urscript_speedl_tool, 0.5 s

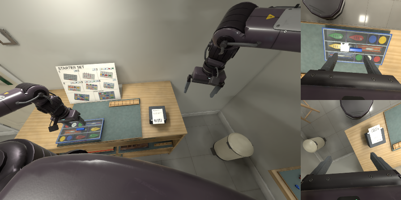R 229 367 324, 0 100 0, -97 0 23, 110. L -442 580 259, 0 100 0, -99 0 -11, 73. Base. Camera 1554, 0 80 60, 100 0 0

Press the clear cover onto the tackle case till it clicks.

speedl(in_tool([-0.001, 0.000, 0.001, 0.00, 0.00, 0.00]), a=5) # right
rq_move(0) # right
speedl(in_tool([0.000, -0.085, -0.015, 0.00, 0.00, 0.00]), a=5) # left
rq_move(24) # left
set_base([0.000, 0.000, 0.000])
